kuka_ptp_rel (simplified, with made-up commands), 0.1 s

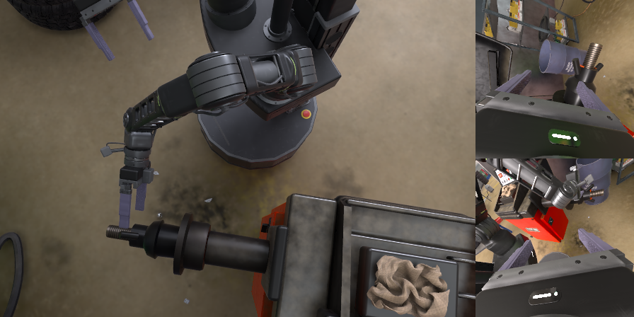R joints -6 2 -8 119 36 70 89, 398 -62 1016, -6 80 -59, 95 -14 -29, 110. L joints -13 40 -6 114 73 -68 54, 606 308 865, 55 72 -42, -25 -34 -91, 110. Torso joints 473. Camera 376 475 1831, -10 -17 -98, -88 47 1

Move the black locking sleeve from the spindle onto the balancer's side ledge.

R: PTP_REL {A1 -0.34, A2 0.00, A3 -0.29, A4 -0.04, A5 0.01, A6 0.01, A7 0.06}
L: PTP_REL {A1 -0.02, A2 -0.12, A3 0.01, A4 0.03, A5 0.04, A6 0.01, A7 -0.09}
SET_torso({t1 -9.3})
